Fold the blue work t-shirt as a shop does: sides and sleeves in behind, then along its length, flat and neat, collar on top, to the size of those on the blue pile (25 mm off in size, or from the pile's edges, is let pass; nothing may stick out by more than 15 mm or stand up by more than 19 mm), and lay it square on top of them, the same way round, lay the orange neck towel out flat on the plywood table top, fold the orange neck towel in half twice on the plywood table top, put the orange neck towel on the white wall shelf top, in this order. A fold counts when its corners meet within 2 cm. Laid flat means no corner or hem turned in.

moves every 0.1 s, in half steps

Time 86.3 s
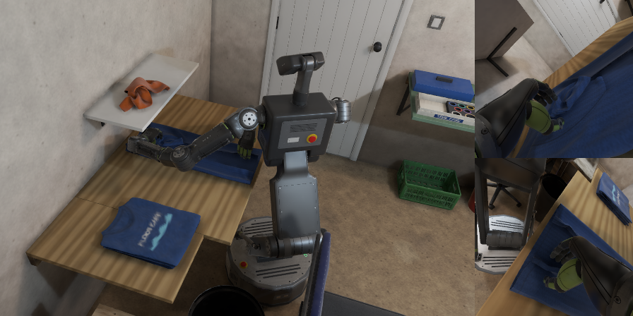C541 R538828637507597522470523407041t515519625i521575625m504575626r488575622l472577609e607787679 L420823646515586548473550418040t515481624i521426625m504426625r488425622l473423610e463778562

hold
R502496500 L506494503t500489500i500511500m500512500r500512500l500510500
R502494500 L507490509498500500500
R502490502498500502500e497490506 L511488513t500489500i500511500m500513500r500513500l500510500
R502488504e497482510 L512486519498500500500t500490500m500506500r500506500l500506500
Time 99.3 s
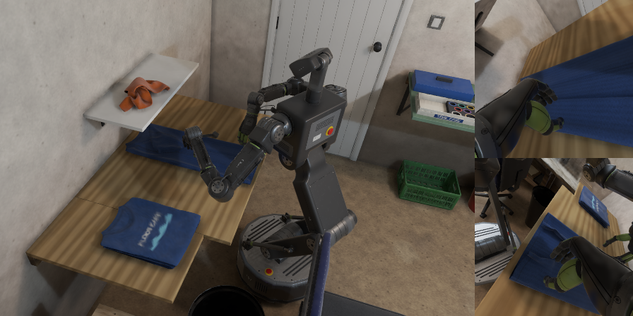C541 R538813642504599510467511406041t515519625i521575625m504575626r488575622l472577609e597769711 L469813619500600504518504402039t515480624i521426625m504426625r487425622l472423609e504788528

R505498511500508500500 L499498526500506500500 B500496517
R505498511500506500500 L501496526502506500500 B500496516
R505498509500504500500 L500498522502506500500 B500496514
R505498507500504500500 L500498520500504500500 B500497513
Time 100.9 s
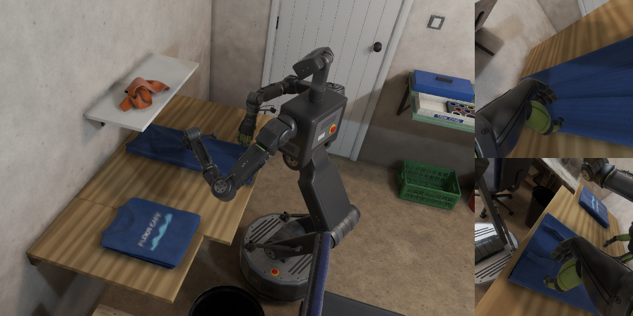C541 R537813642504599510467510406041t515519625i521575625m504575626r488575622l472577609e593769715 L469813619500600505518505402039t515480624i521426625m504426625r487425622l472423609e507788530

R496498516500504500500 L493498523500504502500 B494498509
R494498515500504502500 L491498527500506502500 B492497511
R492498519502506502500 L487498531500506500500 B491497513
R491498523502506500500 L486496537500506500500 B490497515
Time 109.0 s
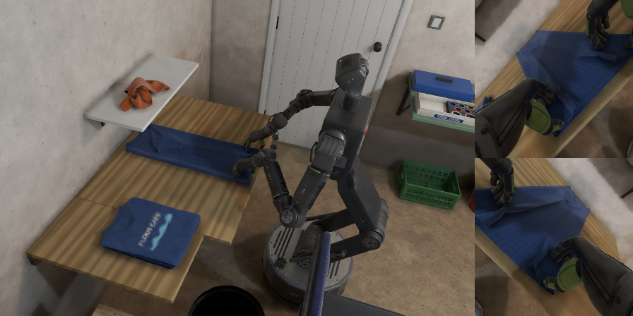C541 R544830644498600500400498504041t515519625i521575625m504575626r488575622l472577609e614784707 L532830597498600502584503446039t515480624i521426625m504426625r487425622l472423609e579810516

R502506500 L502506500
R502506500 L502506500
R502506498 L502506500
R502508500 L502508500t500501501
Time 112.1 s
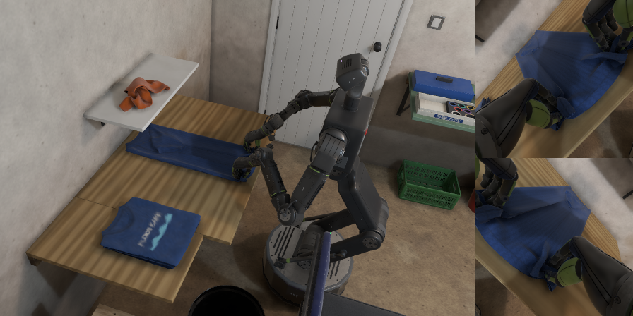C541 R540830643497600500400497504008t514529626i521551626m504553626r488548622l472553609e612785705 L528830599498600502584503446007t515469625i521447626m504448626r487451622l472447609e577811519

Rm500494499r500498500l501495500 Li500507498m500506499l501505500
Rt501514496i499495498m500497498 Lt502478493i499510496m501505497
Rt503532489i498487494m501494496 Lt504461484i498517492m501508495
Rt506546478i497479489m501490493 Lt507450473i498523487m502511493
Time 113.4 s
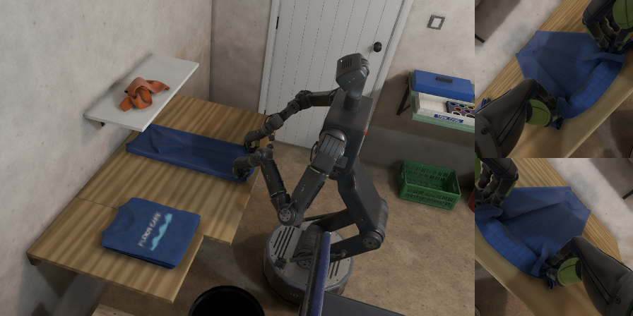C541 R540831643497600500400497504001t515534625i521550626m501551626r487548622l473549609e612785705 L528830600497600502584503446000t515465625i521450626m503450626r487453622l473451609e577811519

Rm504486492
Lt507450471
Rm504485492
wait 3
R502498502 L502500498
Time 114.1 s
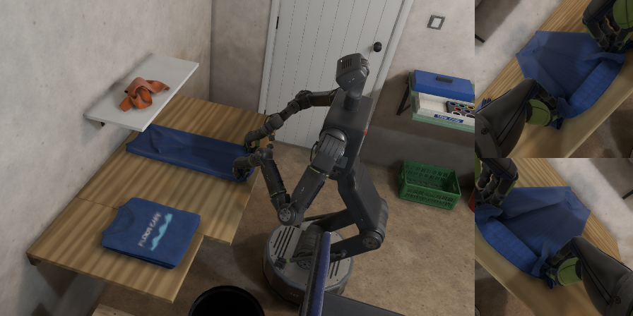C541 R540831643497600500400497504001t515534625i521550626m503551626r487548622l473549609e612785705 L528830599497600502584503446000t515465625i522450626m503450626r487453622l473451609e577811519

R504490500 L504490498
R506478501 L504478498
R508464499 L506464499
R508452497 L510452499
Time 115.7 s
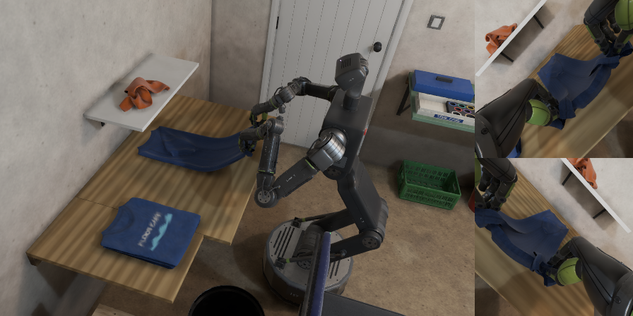C541 R543786642488599501401488504001t515535624i521551626m503551626r487548622l473549609e603766709 L531786599489599506584512447000t516465625i522450626m503450627r487453622l473451609e550793527

R504442500499500506500 L504440498505500507500e459436489
R502448500499500506500 L504446500503500506500e465440488
R502456500501500506500 L502456500504500504500e473448489
R502466500501500506500 L502466500e481462492
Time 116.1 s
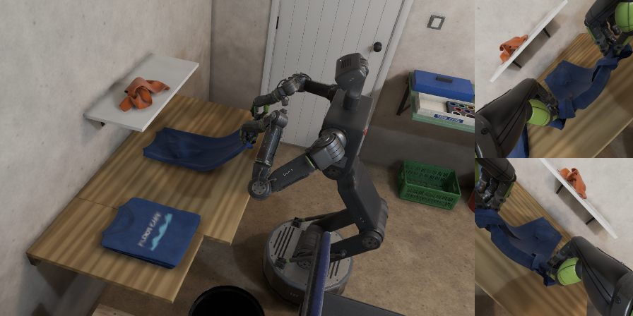C541 R543775643483599501402483504001t515535624i521551626m503551626r487548622l473549609e601761709 L531775599485598509583518448000t516465625i522450626m503450627r487453622l473451609e542780525

R502476498 L502476500502500502500e489474495
R502484500 L502484500
hold
hold
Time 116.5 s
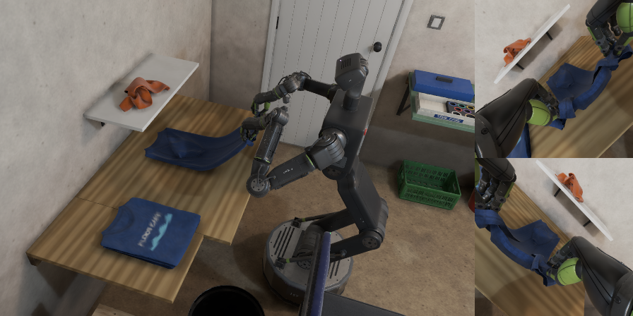C541 R543772642481598501402481503001t515535624i521551626m503551626r487548622l473549609e600759709 L531772599484598510583519448000t516465625i522450626m503450627r487453622l473451609e540776524

hold
hold
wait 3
R504486500500500502500 L504486500502500502500e495482493
R506472499500500504500 L504472500502502504500e488462485
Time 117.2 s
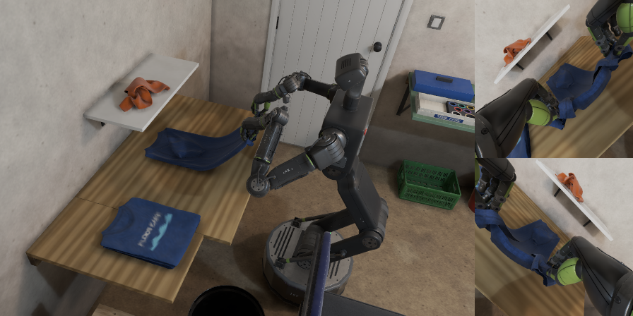C541 R543771643481598501402481503001t515535624i521551626m503551626r487548622l473549609e600759709 L531771599483598510583519448000t516465625i522449626m503450627r487453622l473451609e540775524

R508458497499500508500 L506458499504502504500e485450486
R508448497499500510500 L508448497505502507500e487448493
R510442499499500508500 L510444497505500507500e487442493
R512444499501500508500e494462499 L512444497505500507500e489440493
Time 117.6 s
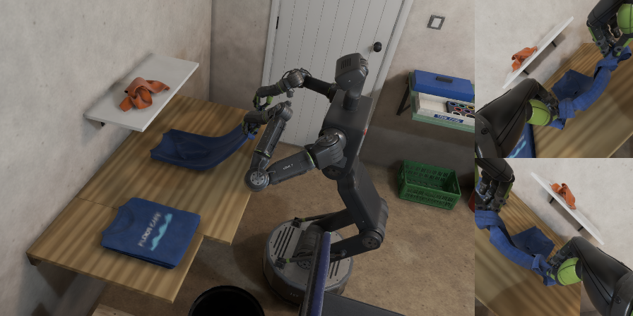C541 R544761642476597500403476504001t515535624i521551626m503551626r487548622l473549609e598754708 L532761598479597513582525448000t516465625i522449626m503450627r487453622l473451609e537763522

R512446497501500508500e500452504 L512444497505500507500e491442493
R512448497499500508500e503446506 L512448497503502506500e493448489
R512454499499502506500e504458504 L512456497504502504500e499452494
R512466499500500504500e500476500 L510466497504500504500e498470496
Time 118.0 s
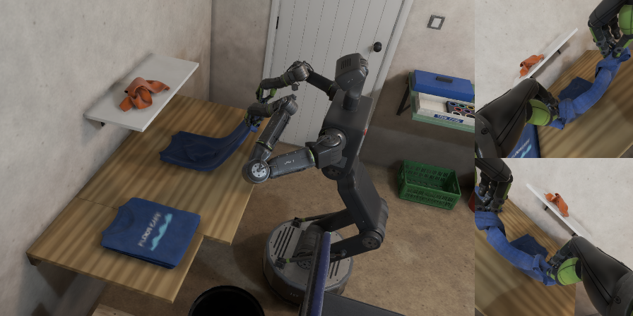C541 R546750642470595501405470504001t515536624i521552626m503551627r487547622l473549609e599743709 L534750598475595516580530448000t516465625i522449626m503450627r487453622l473451609e535752520

R506482499 L506482499e500484498
R502494500500500502500 L504494500
R502498500
hold
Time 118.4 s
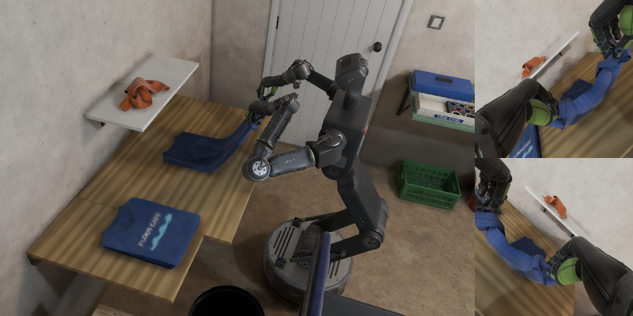C541 R547748641469595501405469504001t515536624i521552626m503551627r487547622l473549609e599742709 L535748598474595517580531449000t516465625i522449626m503450627r487453622l473451609e535750519

hold
hold
hold
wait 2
R498506502500500496500 L498506502498500498500
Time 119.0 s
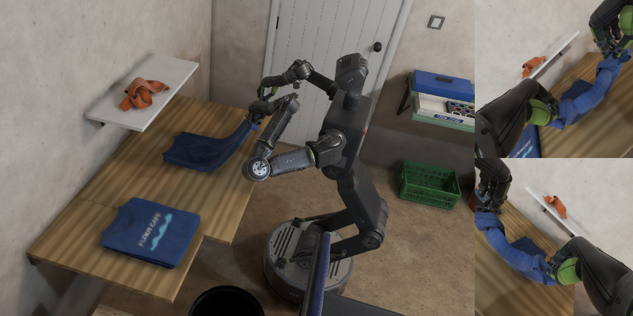C541 R547748641469595501405469504001t515536624i521552626m503552627r487547622l473549609e599742709 L535748598474595517580531448000t516465625i522449626m503450627r487453622l473451609e535750519

R490516503501500494500 L491516505496500496500e505498492
R483526504499500490500 L483526506495500491500e508496481
R479532506499500488500 L477530506493500489500e507502489
R477536508500500486500 L477534508491500489500
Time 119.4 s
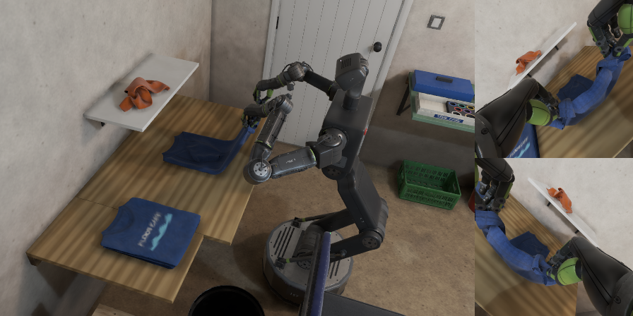C541 R543755642477597501403477504001t515536624i521552626m503551627r487547622l473549609e598745709 L530755599481597512582523447000t516465625i522449626m503450627r487453622l473451609e536750517

R477536510500500486500 L477536508493500489500
R477536508499500488500 L477536508493500489500
R479534508499500488500 L479534508493498489500
R483528506501500490500 L483526506495500491500
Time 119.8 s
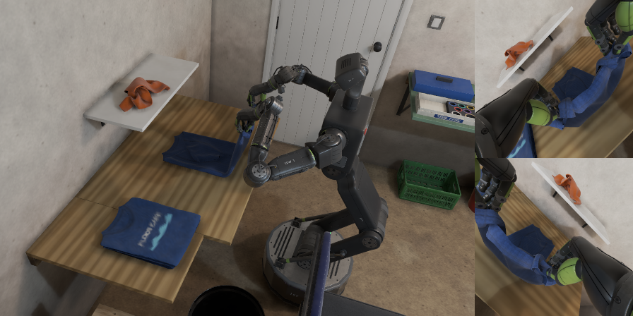C541 R537763644487599500401487504001t515536624i521552626m503551626r487547622l473549609e598749708 L525763600489599507584513447000t516465625i522449626m503450627r487453622l473451609e536754518

R487520505501500492500 L489520505494500495500
L496510502
R502502500 L500500500500500500500
R504498500
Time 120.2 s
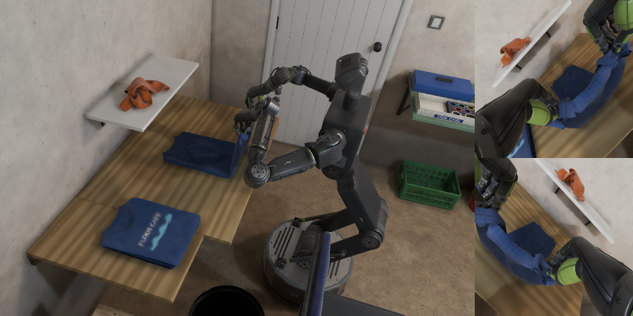C541 R536765644490599501401490504001t515536624i521552626m503551626r487547622l473549609e597750708 L524765601491599505584511446000t516465625i522449626m503450627r487453622l473451609e537755518

hold
hold
hold
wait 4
B503500500
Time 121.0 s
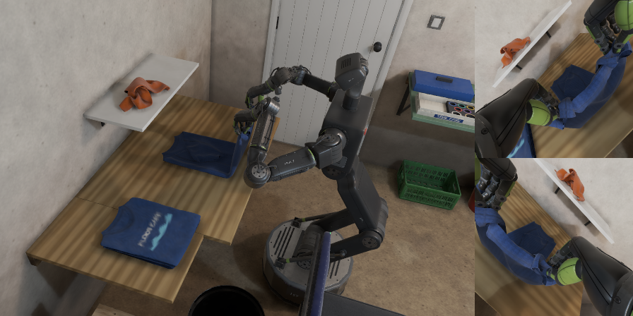C541 R536765644489599501401489504001t515536624i521552626m503551626r487547622l473549609e597750708 L524765600491599505584511446000t516465625i522449626m503450627r487453622l473451609e537755518

B512501500
B525503500
B537504500
L489504505 B545505501
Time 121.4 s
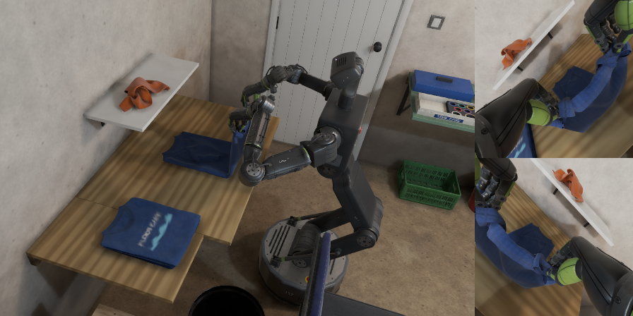C541 R528764647489599501401489504001t515536624i521552626m503551626r487547622l473549609e588750710 L516764603490599506584511446000t516465625i522449626m503450627r487453622l473451609e527755521

B547505501
B545504500
L508494497500500500500 B539504500
B529503500
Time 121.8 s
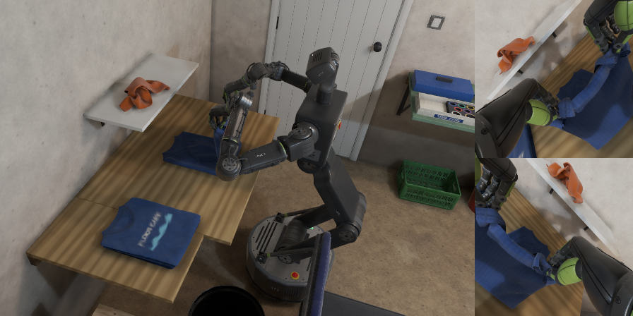C541 R507765653490599500401490504001t515536624i521552626m503551626r487547622l473549609e569750716 L495765609492600505584510446000t516465625i522449626m503450627r487453622l473451609e509755526

B515502500
hold
hold
hold
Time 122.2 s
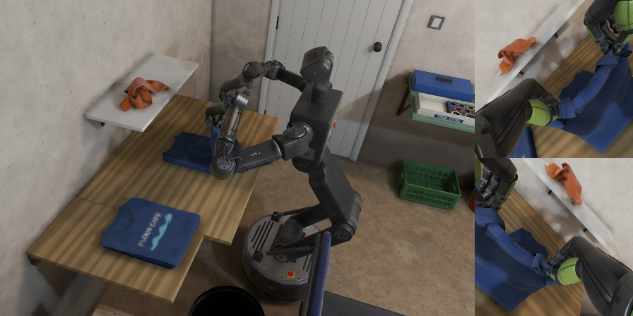C541 R505765653489599501401489504001t515536624i521552626m503551626r487547622l473549609e565750717 L493764609491599505584511446000t516465625i522449626m503450627r487453622l473451609e505755527

hold
L493504505
hold
hold
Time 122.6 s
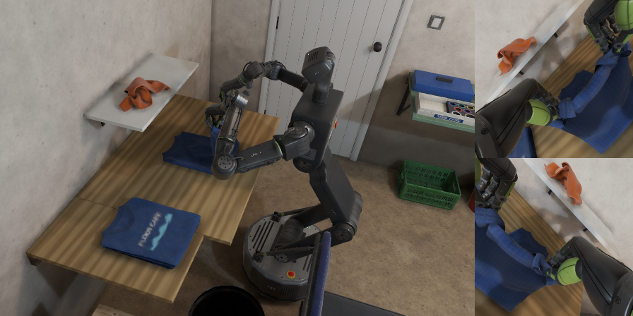C541 R504765654490599501401490504001t515536624i521552626m503551626r487547622l473549609e566750717 L492765610491599505584510446000t516465625i522449626m503450627r487453622l473451609e505755527

hold
hold
R502498500 L502498500
hold
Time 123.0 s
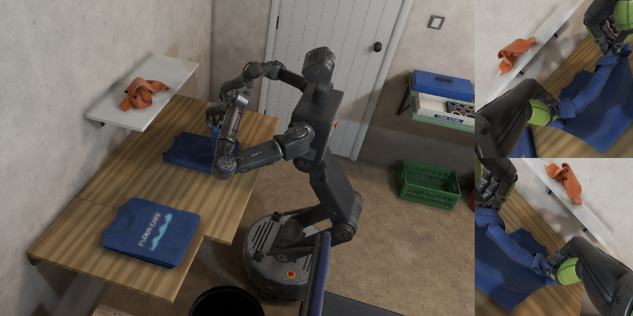C541 R505765654489599501401489504001t515536624i521552626m503551626r487547622l473549609e565750717 L493765610491599505584510446000t516465625i522449626m503450627r487453622l473451609e505755527

hold
hold
hold
hold
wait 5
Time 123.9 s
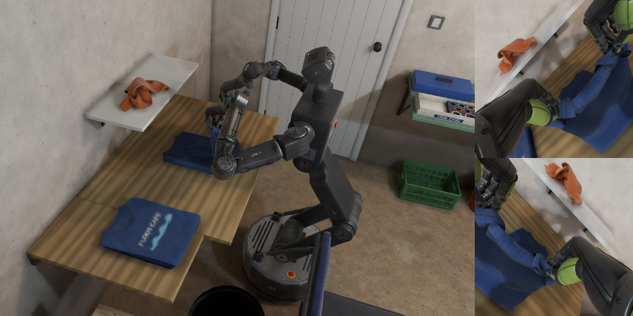C541 R505765654489599501401489504001t515536624i521552626m503551626r487547622l473549609e565750717 L492765610491599505584510446000t516465625i522449626m503450627r487453622l473451609e505755527

R496502504500500498500 L496502504498500498500
R487506507 L487506507
R479510508498500496500 L479510508498500496500
R473514509499500494500 L473514509496500496500
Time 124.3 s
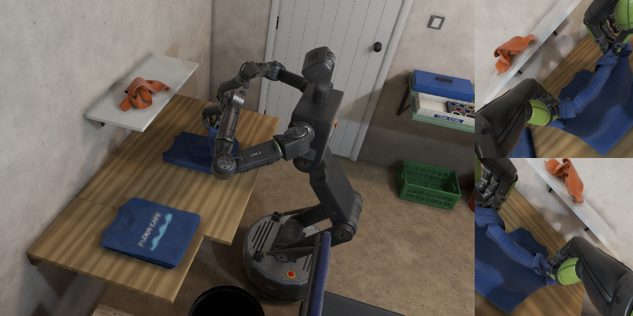C541 R501767655492600500400492504001t515536624i521552626m503551627r487547622l473549609e565751716 L489767611494600504584507446000t516465625i522449626m503450627r487453622l473451609e505756528

R467518510501500492500 L467518510496500496500
R460522512501500492500 L462522512497500494500
R457526511499500492500 L458526512495500491500
R454530513499500490500 L454530513495500491500
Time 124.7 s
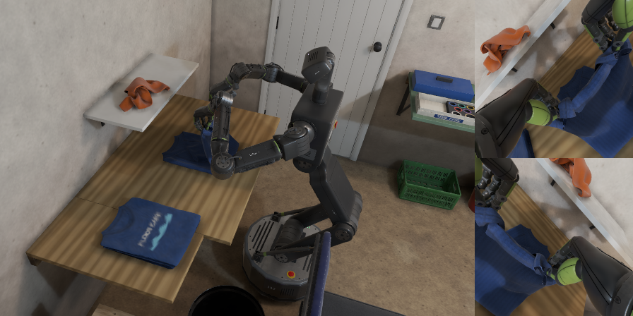C541 R492772657499600500400499504001t515536624i521552626m503551627r487547622l473549609e563752714 L480772613500600500584500446000t516465625i522450626m503450627r487453622l473451609e504758531

R454534515499500490500 L452534515495500493500
R456536513499500490500 L454536513495500493500
R458538514501500490500 L456538513495500491500
R458538514501500492500 L458540514495500491500
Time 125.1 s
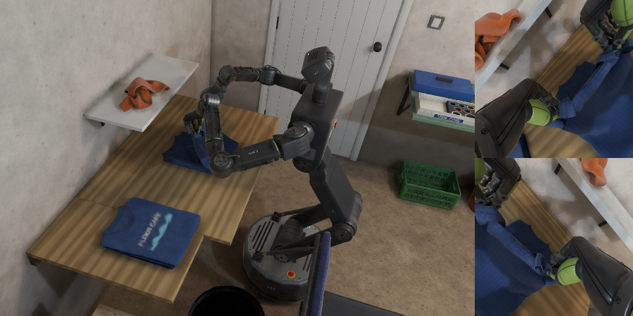C541 R482781660508600500400508503001t515536624i521552626m503551627r487547622l473549609e559754709 L469781617507600496584492446000t516465625i522450626m503450627r487453622l473451609e503760536

R458540512499500492500 L460540512495500493500
R460544512499500490500 L460542512495500493500
R462546512501500490500 L462546512495500493500
R464548512501500492500 L463548510495498493500t506450471
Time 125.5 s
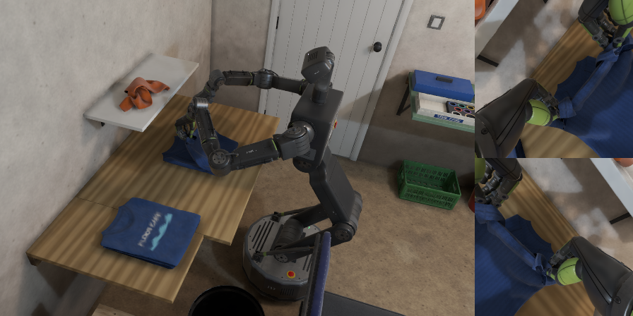C541 R472791663515599500401515503001t515536624i521551626m503551626r488547622l473549609e555757703 L460791619513599492583485446000t516465626i522450626m503450627r487453622l473451609e502763541

R465548510499500492500 L467550510495498493500
R469550511499502492500 L469550511495500493500
R471552509501502492500 L471550509495500491500
R473552507501500492500 L473552509495500491500
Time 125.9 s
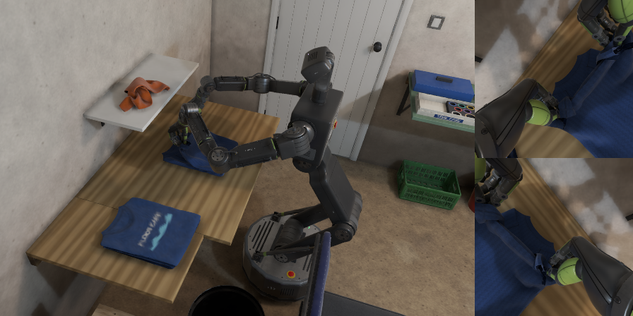C541 R465803665522597499403522504001t515536624i521551626m503551626r488547622l473549609e550759694 L453802621519597488582477448000t516465626i522450626m503450627r487453622l473451609e502766548

R477552508499500492500 L477552508495500493500
R479552508499500492500 L479552508494500495500
R483550506501500492500e476490439 L483548506494500495500
R488542503501500494500e477486437 L487544505496500496500
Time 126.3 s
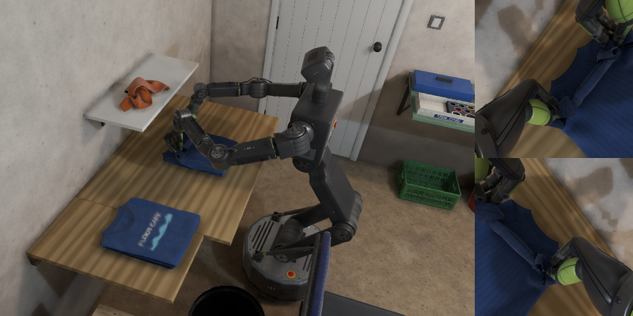C541 R460814666529596499404529504001t515536624i521551626m503551626r488547622l473549609e546759683 L448814622524596484581471449000t516465626i522450626m503450627r487453622l473451609e502768556

R491528505500500496500e483488438 L492532503498500496500
R496520502e483488436 L496520504498500498500
R500516502500500498500e483478414 L498514504498500498500
R508512501e485478416 L498516502
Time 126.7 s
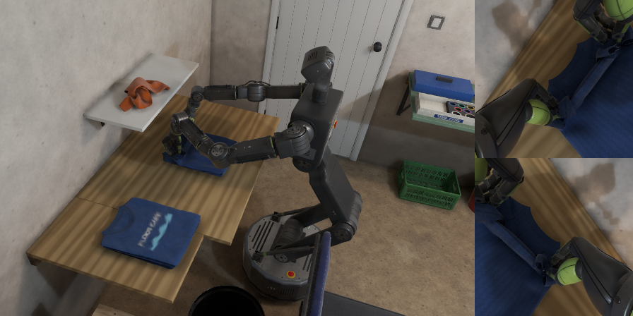C541 R458819667531595498405531503001t515536624i521551626m503551626r488547622l473549609e542755668 L447819623527595483580468449000t516465626i522450626m503451627r487453622l473451609e502769560

L498518502498500498500
L498510502
L502502502
hold
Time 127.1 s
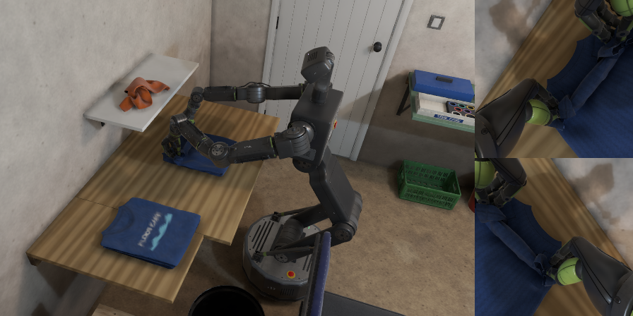C541 R458820667531595499405531503001t515536624i521551626m503551626r488547622l473549609e541753661 L446822623527595483580467449000t516465626i522450626m503451627r487453622l473451609e503770562

hold
hold
hold
R508498501
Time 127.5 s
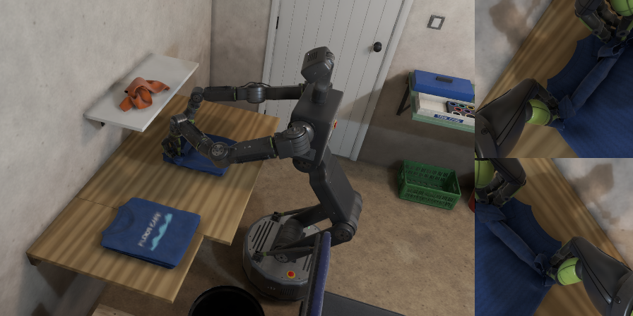C541 R458820667531595499405531503001t515536624i521551626m503551626r488547622l473549609e541753661 L446822623527595483580468449000t516465626i522450626m503451627r487453622l473451609e503770561

hold
L504496502
hold
hold
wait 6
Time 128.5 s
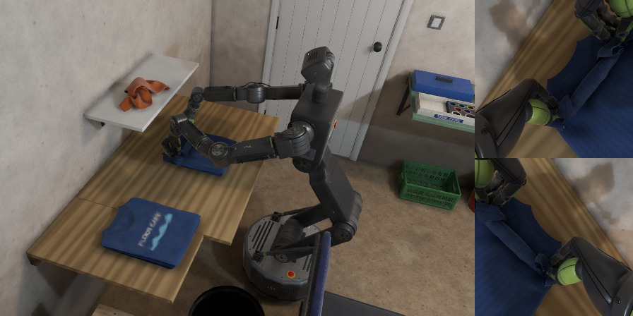C541 R458820667531595499405531504001t515536624i521551626m503551626r488547622l473549609e541754662 L446822623527595483580468449000t516465626i522450626m503451627r487453622l473451609e503770562

hold
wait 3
R502498502500500504500e506522551 L504500500502500502500
R504502502501500506500 L504500500503500506500
R511508505501500510500 L504502500505500511500
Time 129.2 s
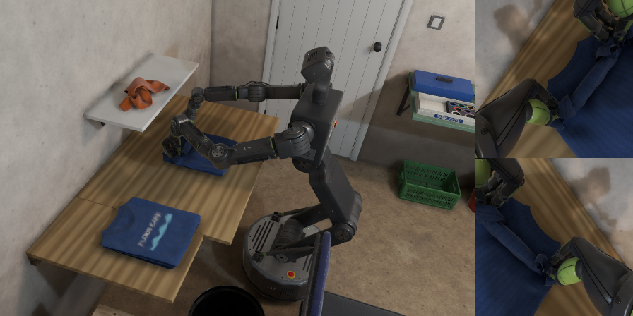C541 R458821667528596500404528504001t515536624i521551626m503551627r488547622l473549609e543758672 L446822623524596484581471448000t516465626i522450626m503450627r487453622l473451609e503771560

R512508501500500514500 L504504500507500513500
R510508499500500514500 L502504498509500513500
R506508497498500514500 L502504498509500513500e505508474
R504508500499500512500e513510528 L504504498509500511500
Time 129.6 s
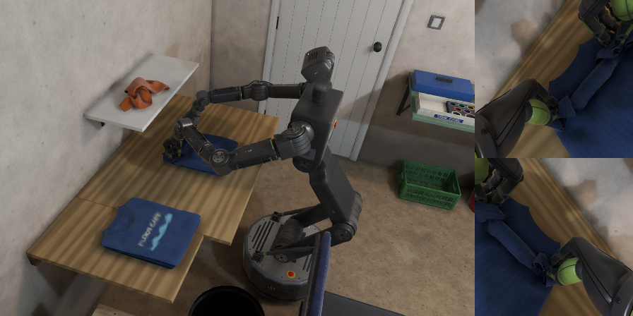C541 R459823667518598500402518504001t515536624i521551626m503552627r488547622l473549609e548764686 L446824623515598490583482447000t516465626i522449626m503450627r487453622l473451609e504773554

R504506500501500510500 L504502500507500509500
R502502500499500506500
hold
hold
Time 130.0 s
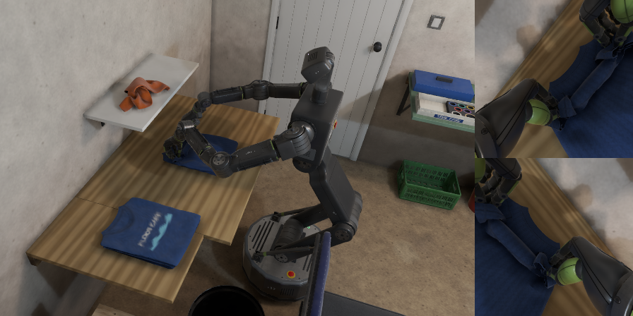C541 R458824667515599499401515504001t515536624i521551626m503552627r488547622l473549609e549765689 L446824623512599492583486447000t516465626i522449626m503450627r487453622l473451609e505774551

hold
R500498500500500504500t506545474 L500498502502500504500t506451472
R496500502501500506500t505537482i498479490m502491494r499505501l498505501 L496500502503500506500t504460480i497520490m502509494r500495500l498495501
R495500506501500506500t501512495i500500498m501507499r499515501l497516502 L494500501t501487494i499499498m501492498r499482502l497485502
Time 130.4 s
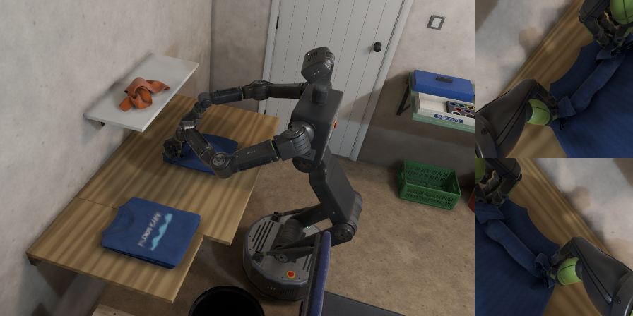C541 R457824667512599500401512504001t515536624i521552626m504553627r487550622l472551610e549765689 L445824624510599494584488446001t516464626i522448626m503449627r487451622l472449610e505775551

R494500503499500506500t500488500i500519500m501518499r499524501l499522501 L492500503502500504500t500511499i499481500m501477501r499473502l499478501
R494500503499500506500t500481501i500521500r500518500l501522499 L491498505503500506500t499518499i499479500m500482499r500482500l501481500
R494500503501500506500t500478501i499521498m500517499r501509499 L494500503503500506500t499523500i499478499m500483499r501492498
R494498503501500508500t500488500i500510499m500509499r501507499l501507499 L494498501503500506500t499512500i500490499m500493498r501495498l501492499
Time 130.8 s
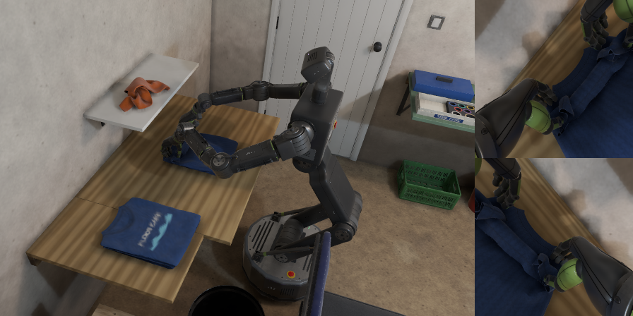C541 R455825668508600500400508504040t515519625i521575625m504573625r487570622l472575609e549766688 L442825624506600496584493446040t515481624i521425626m504427626r487429622l472427610e505775551

R494498503t500497500i500502500m500504500 L494498503503500506500t500503500i500498499
R494498503499498506500t500501500 L494498503504500504500
R494498503499498508500i500498500 L494500503504500504500t500498500
R493500505501500508500 L494500503503500506500
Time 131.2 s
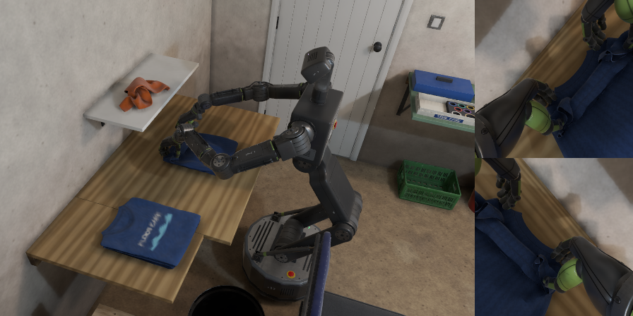C541 R452825669503600500400503503041t515519624i521574626m504575626r487575622l472577609e550766688 L440825625502600498584497446041t515481624i521425625m504425625r487425622l472423610e505776551

R494500503501500506500 L494500503503500506500
R494500501499500506500 L494498501504500504500
R496500504499500506500 L492498501504500504500
R496500504499500506500 L492498503503500506500
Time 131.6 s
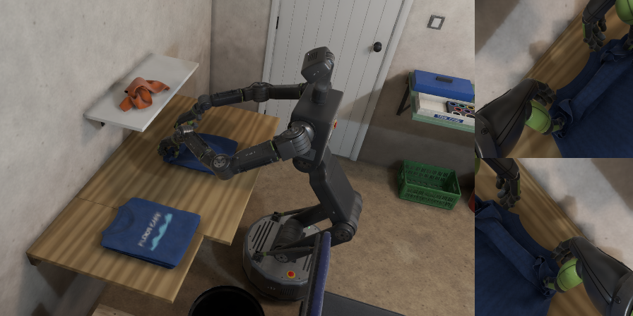C541 R450826669498600500400498503041t515519624i521574625m504575626r487575622l472577609e549767688 L438825625499600501584502446041t515481624i521425625m504425625r487425622l472423610e506777551

R495500506499500506500 L494500503501500506500
R498498502
L502498502
hold
hold
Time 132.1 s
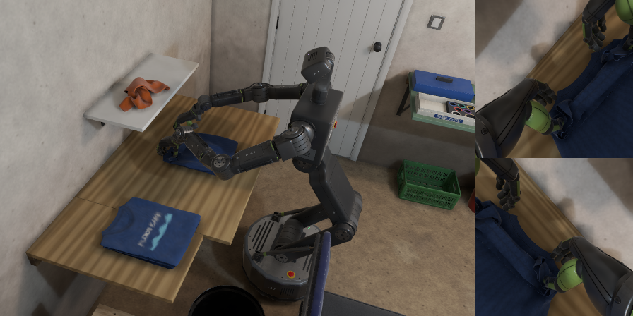C541 R449826670497600500400497503041t515519624i521574625m504575626r487575622l472577609e549768687 L437826626497600502584504446041t515481624i521425625m504425625r487425622l472423610e506777551

R508498501t500505500i500495500m500494500r500494500l500496500 L506496499t500495500i500505500m500505500r500505500l500505500
R510500499500502498500 L510498497500500498500i500509500m500509500l500509500
R512500499t500505500m500494500r500494500l500495500 L512498497i500504500m500505500r500505500l500504500
R512498497t500504500i500495500m500495500r500495500l501495500 L512498497t500496500i500504500m500505500r500506500l501504500
